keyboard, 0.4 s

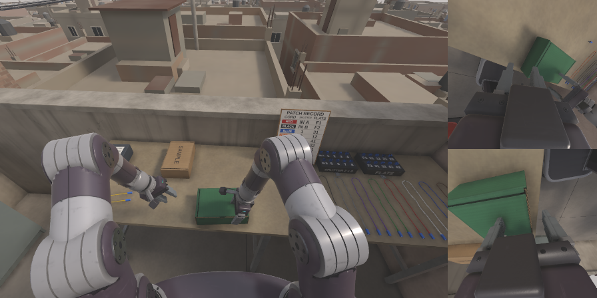R 47 749 387, -25 97 4, 2 4 -100, 80. L -228 678 419, 37 90 21, 85 -42 30, 38. Base. Camera 837, 0 69 72, 100 0 0

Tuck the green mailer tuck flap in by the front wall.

R> a1 f2 k1 l1 x1 L> a6 r2 s1 i1 e1 x3
